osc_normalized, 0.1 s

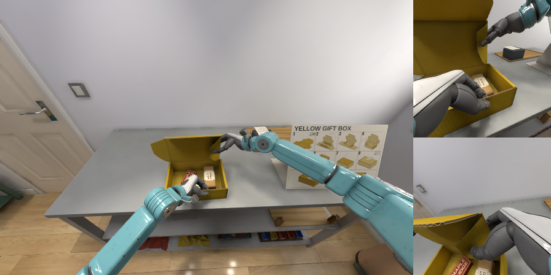R 574 -65 172, -8 84 -53, 99 -1 -16, 33, tips 14 21 125, 21 69 125, 4 69 125. L 425 -17 69, 1 -63 -78, -100 0 -2, 0, tips 15 -41 124, 20 -52 125, 3 -52 124. Base. Camera 128 -4 602, 77 -4 -63, -5 -100 0

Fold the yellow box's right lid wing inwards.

[0.008, 0.011, 0.002, 0.000, 0.000, 0.000, 0.34, 0.000, 0.000, 0.000, 0.000, -0.012, 0.000, -0.003, 0.007, 0.000, 0.000, 0.000, 0.000, 0.000, 0.000, 0.000, 0.99, 0.000, 0.000, 0.000, 0.000, 0.000, 0.000, 0.000, 0.000, 0.000, 0.000, 0.000, 0.000]
